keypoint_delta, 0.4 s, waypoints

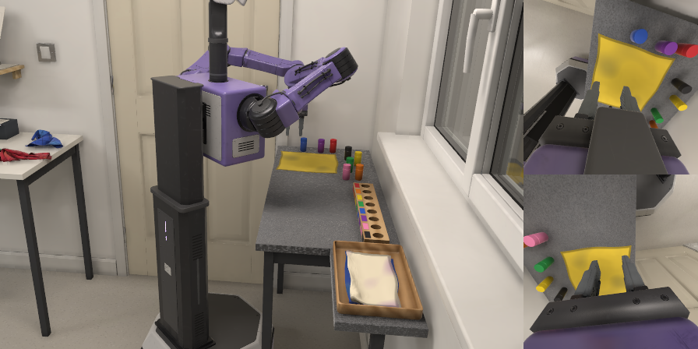R 141 544 1902, 0 100 0, -100 0 3, 40. L 154 546 2097, 0 100 0, 100 0 -3, 40. Base. Camera 1515, 1 36 93, 100 -2 0

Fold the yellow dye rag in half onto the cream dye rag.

R499499500500501500500501499 L498499500500500500500501500 B525499459
